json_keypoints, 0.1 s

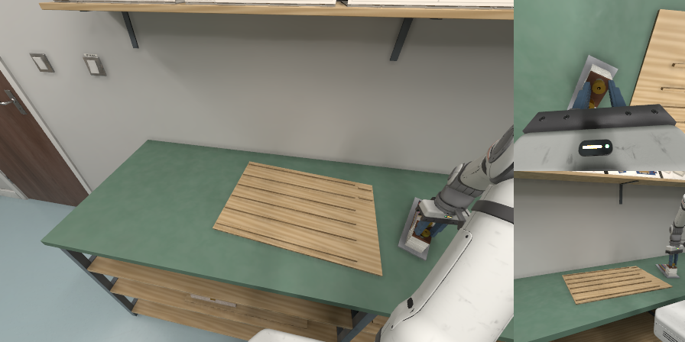R 512 -279 96, 0 0 -100, -5 100 0, 33. Base. Camera 7 167 698, 75 15 -65, 19 -98 0
{"arm": {"points": [512.1, -279.1, 216.0, 513.6, -305.5, 96.1, 511.1, -253.0, 96.0]}, "base": [0.0, 0.0, 0.000]}

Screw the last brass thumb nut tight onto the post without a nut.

{"arm": {"points": [511.2, -279.4, 215.8, 524.7, -302.2, 95.8, 498.2, -256.7, 95.7]}}
